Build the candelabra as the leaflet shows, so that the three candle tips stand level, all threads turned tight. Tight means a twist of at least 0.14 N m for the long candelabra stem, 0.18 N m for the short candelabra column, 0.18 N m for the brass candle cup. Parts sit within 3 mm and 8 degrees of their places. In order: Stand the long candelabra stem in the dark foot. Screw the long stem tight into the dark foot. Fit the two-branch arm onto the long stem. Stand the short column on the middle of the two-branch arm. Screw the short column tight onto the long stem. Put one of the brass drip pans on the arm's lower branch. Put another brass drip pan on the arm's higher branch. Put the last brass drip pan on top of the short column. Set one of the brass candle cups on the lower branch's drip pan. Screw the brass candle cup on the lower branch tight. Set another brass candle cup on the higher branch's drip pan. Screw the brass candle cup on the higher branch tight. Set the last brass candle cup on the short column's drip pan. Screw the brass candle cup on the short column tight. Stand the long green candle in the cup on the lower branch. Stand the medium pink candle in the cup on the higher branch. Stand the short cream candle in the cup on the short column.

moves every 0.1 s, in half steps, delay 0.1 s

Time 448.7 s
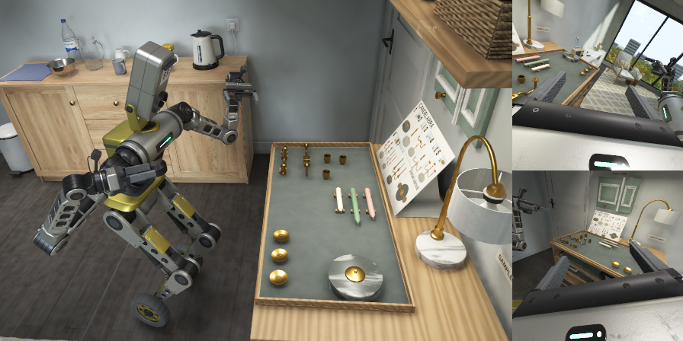C536 R413667488590507543542465417110e321722473 L477673610519507402404481480110e451740662

hold
R500496500 L500496500
R500488500e500488500 L500488500e500488500
R500478500e499478502 L500478500e498478499
R500468500e499466502 L500468500e498468499
R500458500e501460498 L500458500e502458501
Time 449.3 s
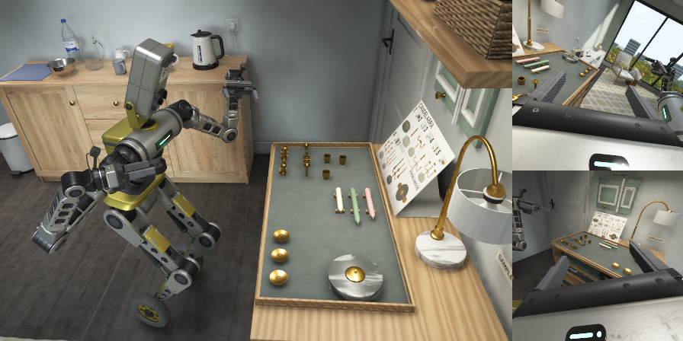C536 R413663488590507543542465417110e321717473 L477668610519507402404481480110e451735662

R500448500e503452493 L500448500e505450504
R500448500e502452494 L500450500e505450504
R500456500e501456498 L500456500e502456501
R500460500e499460502 L500458500e500460500
R500458500e500460500 L500458500e500458500
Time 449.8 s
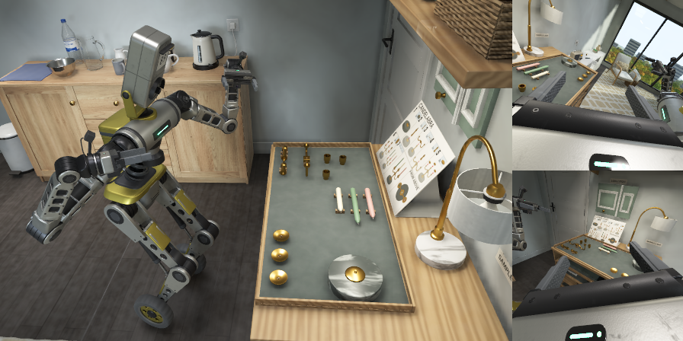C536 R413650488590507543542465417110e321705472 L477656610519507402404481480110e452723663

R500456500e500458500 L500458500e500458500
R500460500e499460502 L500460500e498460499
R500460500e499460502 L500458500e500458500
R500458500e500458500 L500458500e500458500
R500458500e500458500 L500460500e498460499
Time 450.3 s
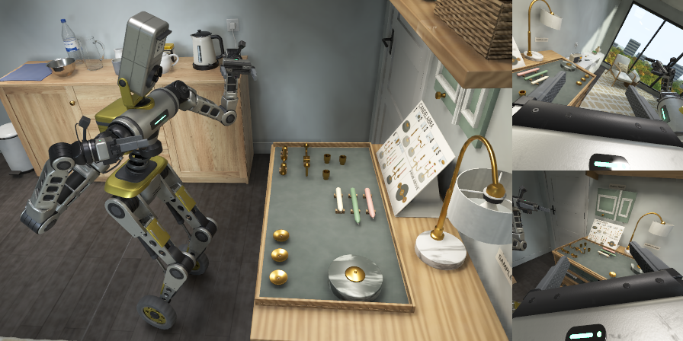C536 R413639488590507543542465417110e322694471 L477644610519507402404481480110e452711663

R500460500e499460502 L500460500e499460497
R500458500e500458500 L500456500e500456500
R500458500e500458500 L500458500e500458500
R500458500e500458500 L500460500e500460500
R500460500e499460502 L500460500e500460500
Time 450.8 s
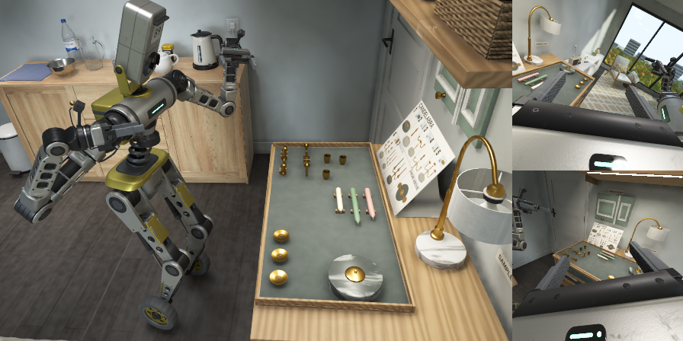C536 R413628488590507543542465417110e322682471 L477634610519507402404481480110e452700663

R500458500e500458500 L500458500e500458500
R500460500e499460502 L500460500e498460499
R500466500e498464506 L500466500e495464496
R500476500e496472509 L500476500e494474493
R500488500e498484506 L500488500e495486496
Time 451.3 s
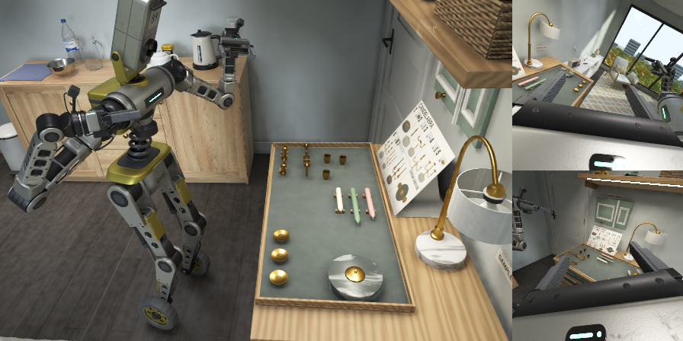C536 R413618488590507543542465417110e321673473 L477624610519507402404481480110e451691662

L500496500
hold
R500498500
hold
hold
B500500497
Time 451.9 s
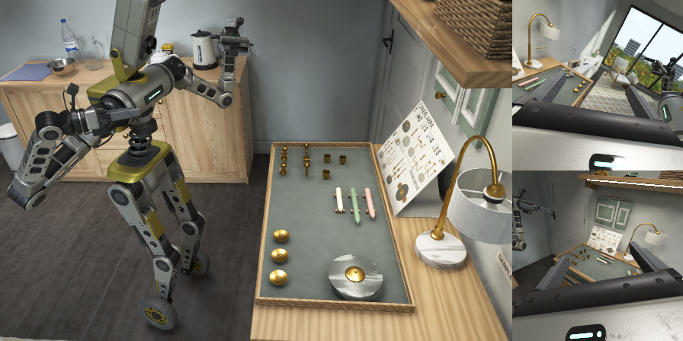C536 R413618488590507543542465417110e321672473 L477624610519507402404481480110e451690662

B500500490
B500500480
B500500470
R498500499 L501500498 B500500460
B500500451
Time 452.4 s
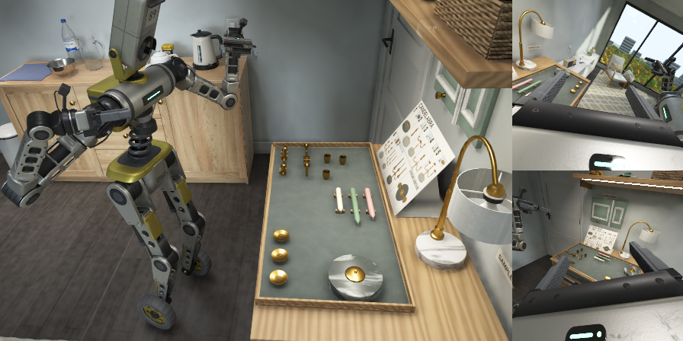C536 R405618485593507535535465413110e312672478 L480624601511507401403481488110e458690655

B500500442
B500500435
B500500430
B500500425
B500500421
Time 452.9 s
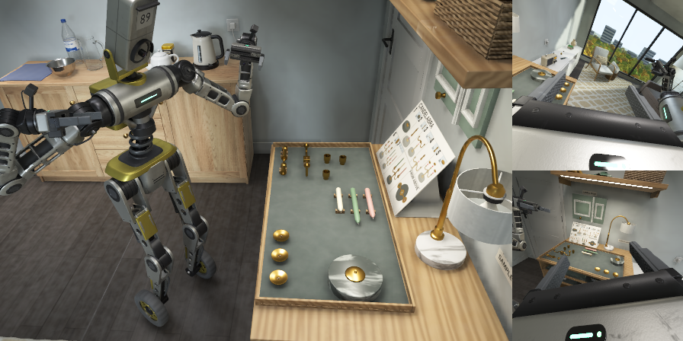C536 R381618481599507511513465407110e290672496 L482624575487507401403481512110e474690633

R498500499 L499500497 B500500419
B500500418
B500500418
B500500419
B500500422
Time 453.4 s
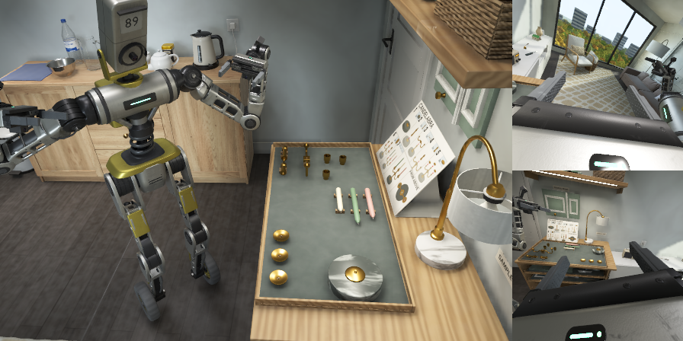C536 R351618484598507481485465408110e269672526 L476624543458507410410481540110e486690601

B500500426
B500500432
B500500439
R502500501 L501498503 B500500446
B500500454
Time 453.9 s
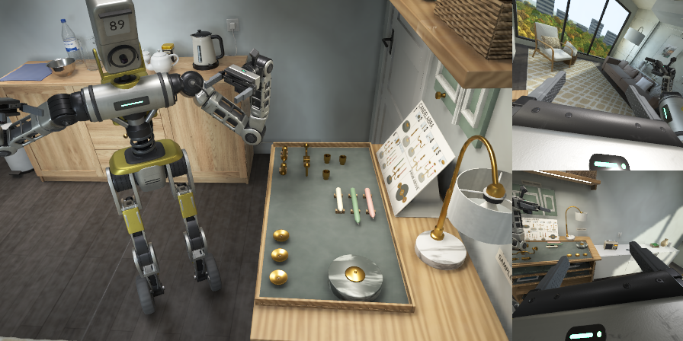C536 R329618492591507458463465414110e259672553 L464624520437507423423481561110e488690574

L502500501 B500500463
B500500473
R503498499 L502500501 B500500483
hold
B505500503
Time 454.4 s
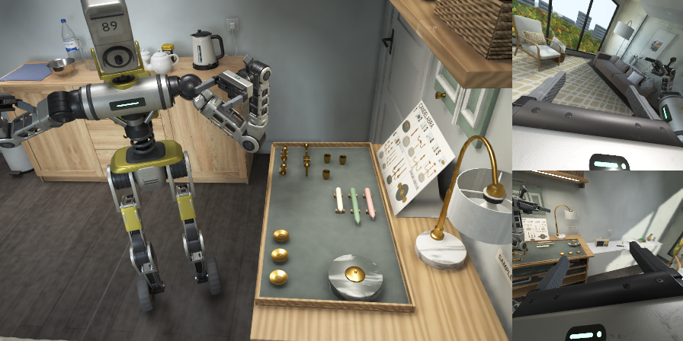C536 R322618497586507450455465418110e257672563 L459623513430507428429481568110e487690564

L502500501 B515500512
R502502496 B527500519
B537501527
B546502534
B554502540
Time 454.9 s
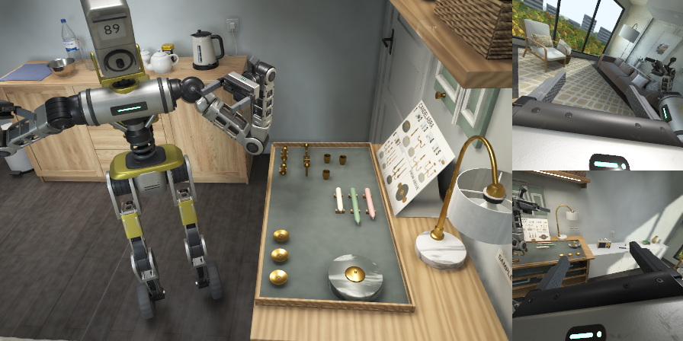C536 R332618479590507457462465415110e263672540 L468623505437507423423481562110e492690558

R503500497 L503502499 B560502544
B565503547
B567503550
L502500501 B568503551
B568503550
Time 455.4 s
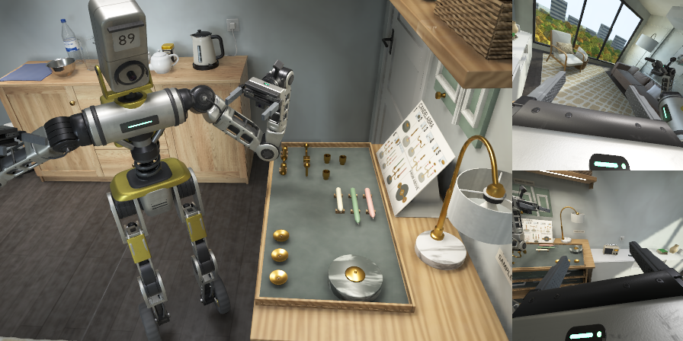C536 R362618440596507474478465409110e283672488 L491624490451507413414481547110e505690547

B566503548
B561503545
B554502541
B547502535
B538501529
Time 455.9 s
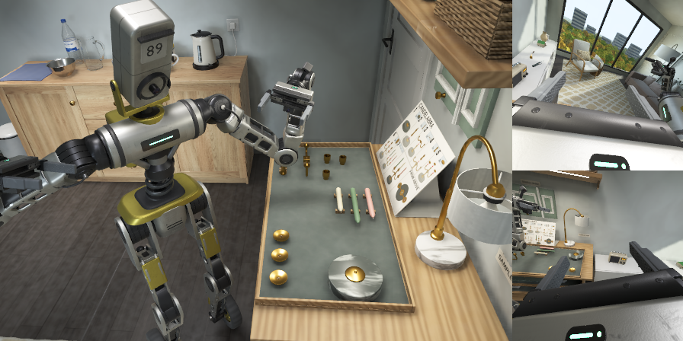C536 R392618412599507488492465407110e304672451 L512624481464507407408481534110e516690540

B529501522
B518500514
R495498502 L497498501
hold
hold
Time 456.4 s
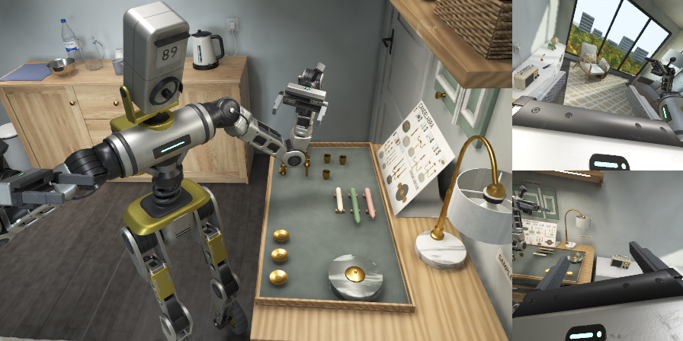C536 R404618403600507494497465407110e317672434 L520623478470507405406481529110e522690537

hold
L501502498
hold
hold
hold
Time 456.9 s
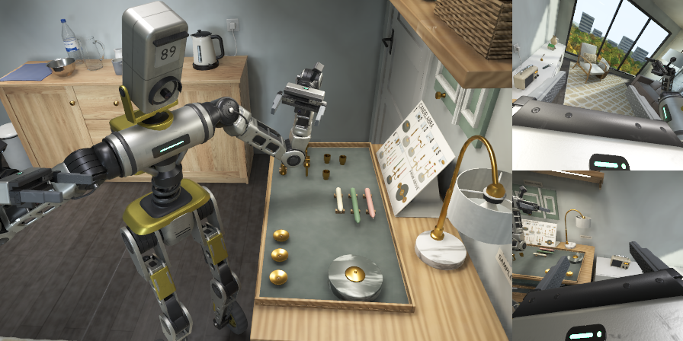C536 R404618403600507494497465407110e316672434 L520624478470507405406481529110e522690537

L485498504500508504460
L466492514502518512460
L439484530502536525460
L418476549506552535471
L408468571513562545500
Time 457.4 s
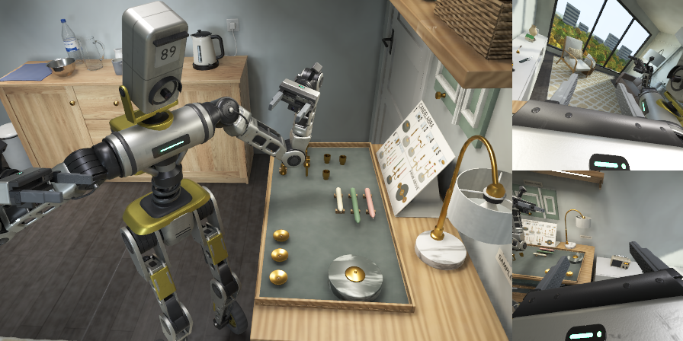C536 R404618403600507494497465407110e316672434 L508621484447502415420466549062e522690536

L412456586514568552500
L438428593507566560500
L468402589499556567500
L504384576490544574500e500504476
L534376567484534578500e497508472
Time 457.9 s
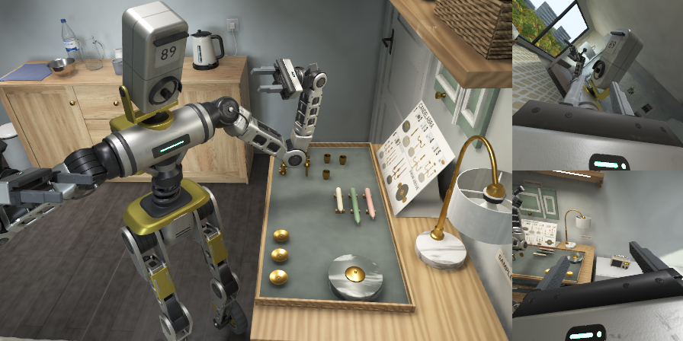C536 R404618403600507494497465407110e316672434 L495600506420465452483437576046e523690534

L563382562483528580500
L585392561482526582500
L605410559482524582500
L618426554482524582500
L632450548484522582500
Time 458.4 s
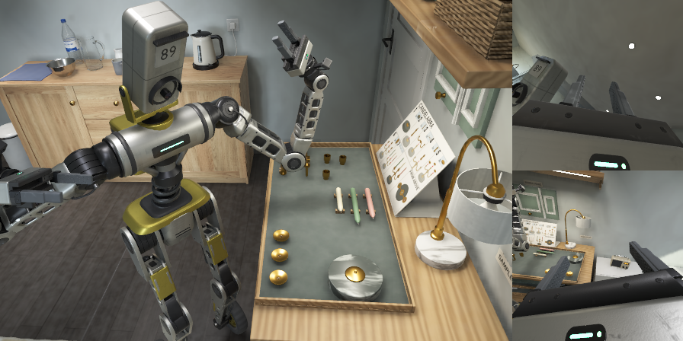C536 R404618403600507494497465407110e317672434 L518574522457412478542459581046e522692532

L640472543487518581500
L644496541487514580500
L643518536486510577500
L639540536485506574500
L631558535486504572500
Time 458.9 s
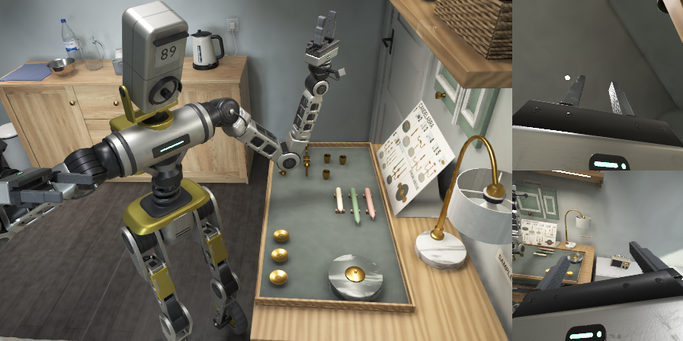C536 R404618403600507494497465407110e317672434 L554574532522403491564508576046e516695540

L621576537485502570500
L610590539486498568500
L597602542485496565500e465516535
L584610543485496561500e467516531
L568618545483494558500e467518521
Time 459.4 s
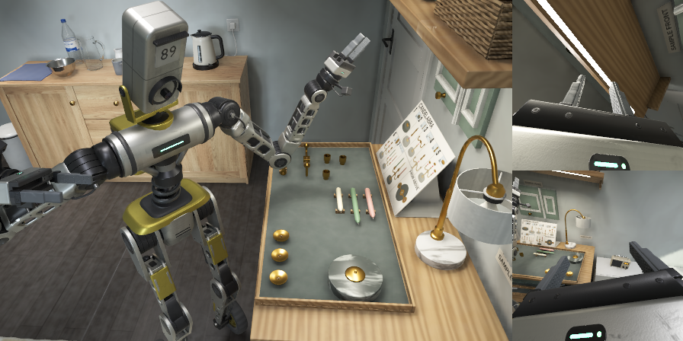C536 R404618403600507494497465407110e317672434 L582598543573432504545553572046e508699549

L558624543486492557500e468518514
L544626543487490555500e465516511
L533630545488488554500e466516509
L520632546488488554500e465518506
L509634545488488552500e465518505
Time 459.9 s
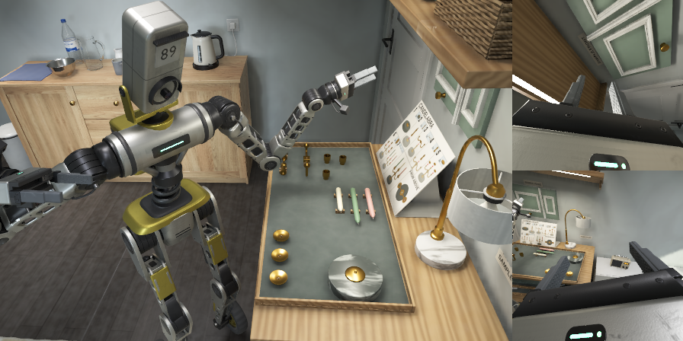C536 R404618403600507494497465407110e316672434 L592632554596477517506575566046e499704552

L498634545489486550500e462516503
L487634545489486550500e462516503
L476630544492486549500e462514503
L468628545492484549500e462514503
L457626544492484549500e460512502
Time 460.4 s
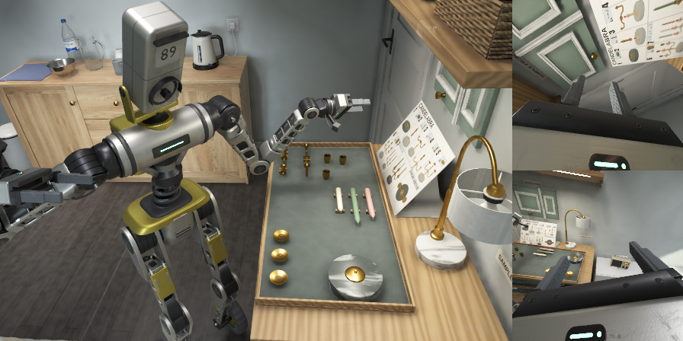C536 R404618403600507494497465407110e316672434 L588667566593522530464573558046e488708553

L449622543491484546500e460510502
L439618541491484546500e460510502
L431614540493482547500e460508502
L423610541493482547500e458506501
L417604540492482544500e458506501
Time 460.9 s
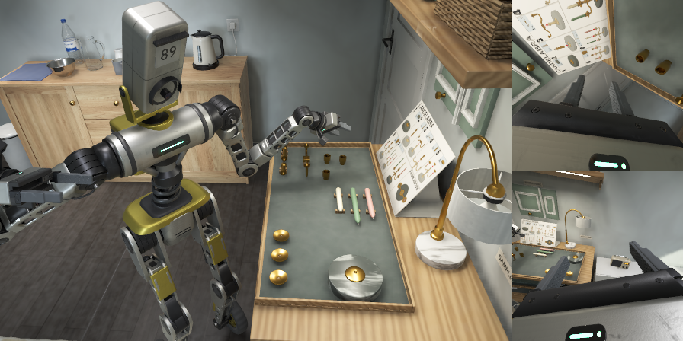C536 R404618403600507494497465407110e317672434 L571699577570560539428554544046e477711553

L409598539492482543500e455506502
L402590540494480543500e454504502
L398582543495480541500e454500502
L396576544496480540500e451498503
L391568546497478536500e446496503
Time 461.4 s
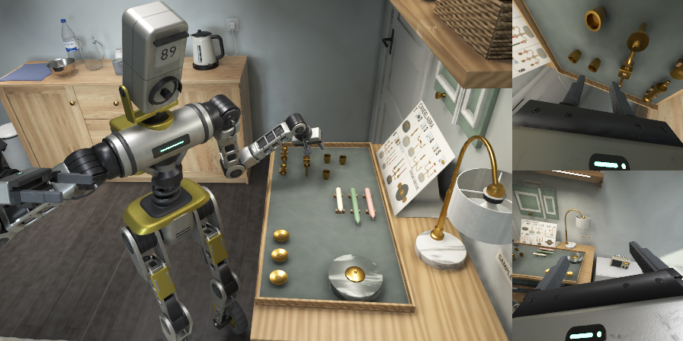C536 R404618403600507494497465407110e316672434 L545722589535582545407524527046e464712554

L390558548499478532500e446494503
L401544547501480527500e451492503
L416532542501484522500
L437518536502488516500
L454510526502492510500
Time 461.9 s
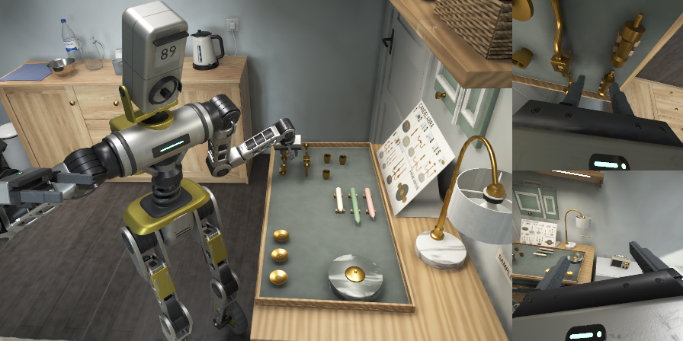C536 R404618403600507494497465407110e316672434 L522733599509587548401503512046e453710554

L475506513
L492502503502498501500
hold
hold
L502500501
hold
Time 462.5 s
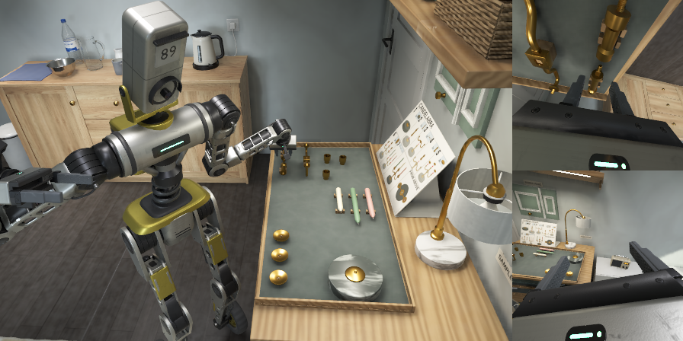C536 R404618403600507494497465407110e317672434 L518734602505587550400500509046e450709554

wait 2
L502508505
L502518512
L504534521499502502500
L504542526
L503538523
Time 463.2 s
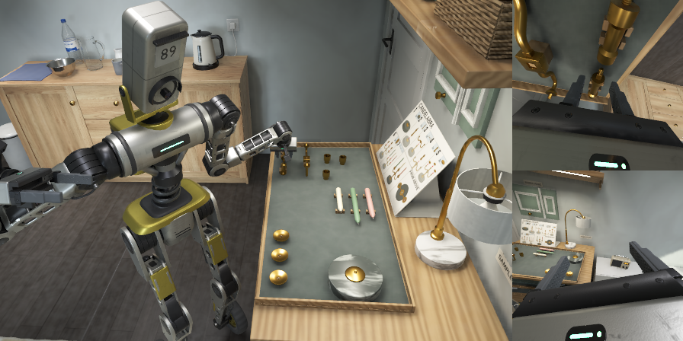C536 R404618403600507494497465407110e317672434 L519740606505587549401499510046e450709555

L500526515
L499512506
hold
L500500500
L500500500500500500460
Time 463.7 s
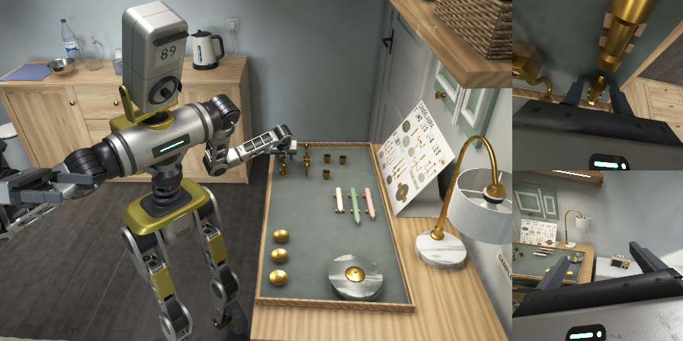C536 R404618403600507494497465407110e317672434 L519743608505587550401500510046e450709555

L500500500500500500460
L500500500500500500468
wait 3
L502486501
L502470496
L497452471496500500500
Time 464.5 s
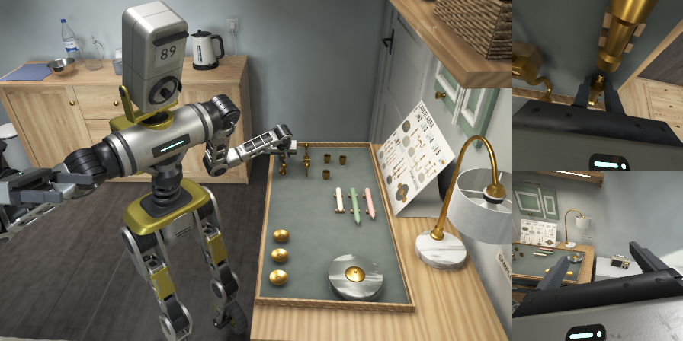C536 R404618403600507494497465407110e317672434 L519742608505587549401499510025e451709555

L493444445490502502500e503500503
L493458445489502506500
L495474461489502506500
L496484470487502505500
L495484472487500505500
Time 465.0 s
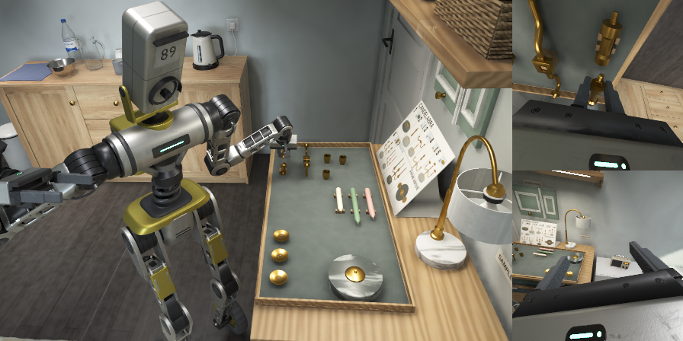C536 R404618403600507494497465407110e317672434 L518732597502591541401497512025e453710555

L497484471487500505500
L505482474488502502500e499484532
L504482476489502500500e469440598
L494480458480502506500e466414625
L488472427466504514500e489408615
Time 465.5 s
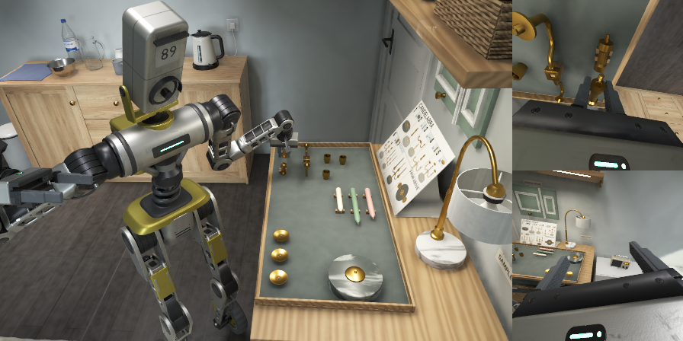C536 R404618403600507494497465407110e317672434 L518728590501595532401496513025e452705564

L491460405457504514500e512418592
L492454392450506515500e527434568
L494452384445506516500e538458543
L498452379445506516500e542472529
L503454377443506515500e543474525
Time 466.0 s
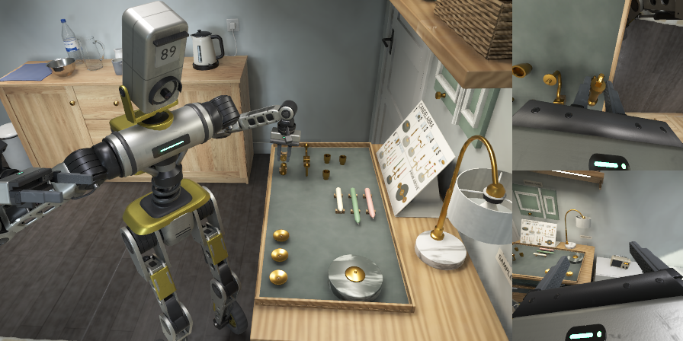C536 R404618403600507494497465407110e317672434 L515717563487599489403490522025e457685587

L508460377442506512500e544482515
L512464377442504512500e543494506
L517470375442504512500e546516489
L522474374442504512500e546536474
L529480377443504510500
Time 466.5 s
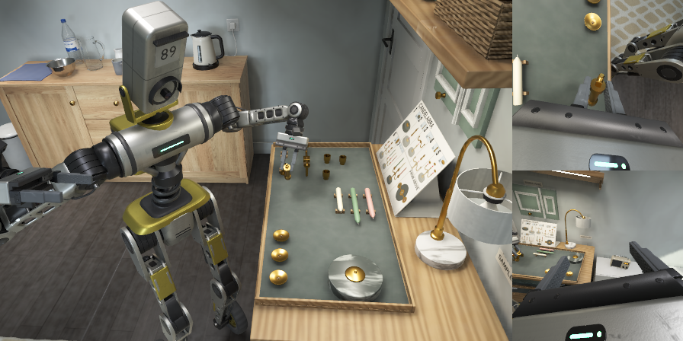C536 R404618403600507494497465407110e316672434 L518708530475579444406492532025e469686587

L535484380447502507500
L539488384456500505500
L544492388468500504500
L550494391
L552498394494498499500
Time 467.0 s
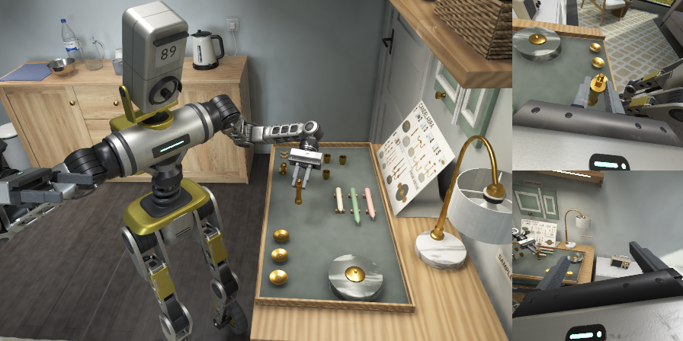C536 R404618403600507494497465407110e316672434 L527705500468551420407499536025e485696575

L554498395
L558498397e582506437
L562498398
L563498401
L564498402
